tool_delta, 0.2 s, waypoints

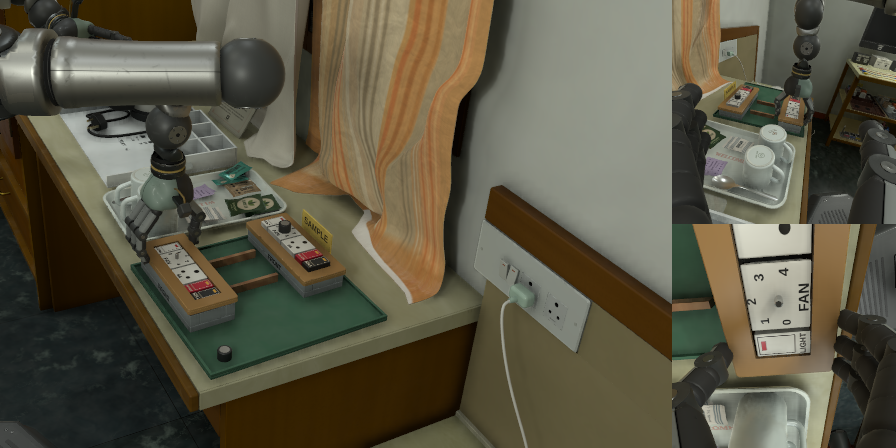R -239 864 1323, -3 100 -1, -84 -3 -55, 85, tips 0 -53 145, 23 50 147, 0 50 147, -23 49 147. L -425 643 1644, 64 7 -76, -75 -10 -65, 126, tips 0 76 145, 23 -74 147, 0 -74 147, -23 -74 147. Camera 927, 4 52 86, 100 -8 0

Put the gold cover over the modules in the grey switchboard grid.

R500499505500500500485t500538494i500480499m500478499r500478499 L500500500500500500500
